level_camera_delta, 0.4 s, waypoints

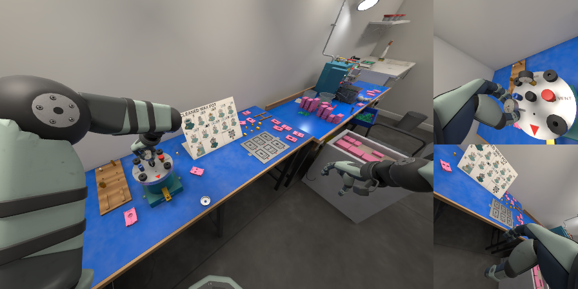R 393 425 275, 1 100 0, -9 0 100, 65, tips 13 1 105, 20 78 106, 6 78 106, -8 34 56. L -273 423 391, -1 100 0, 99 0 -17, 24, tips 13 -20 104, 20 -57 105, 5 -57 105, -9 -36 47. Base. Camera 1501, 0 67 74, 100 0 0

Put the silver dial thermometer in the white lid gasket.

R500500499500500500501t500500500i500500500m500500500r500500499 L502528502500491500485t501487496i499507498m500507498r500500500 B500500500
